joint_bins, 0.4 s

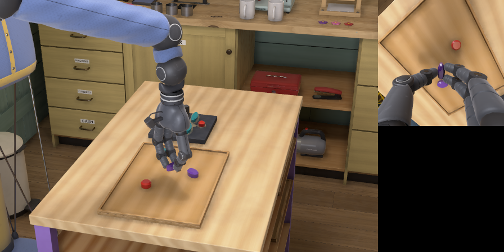R joints 106 15 -118 90 -65 15 7, 812 3 83, -1 0 -100, -93 37 1, 11, tips 0 -18 176, 15 16 178, -15 15 178. Torso joints 727. Base. Camera 1638 -1207 930, -48 75 -45, 84 54 -1

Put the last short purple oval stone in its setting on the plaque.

128 109 134 137 128 126 118 0 128 128 128 128 128 128 128 128 128 128 128 128 128
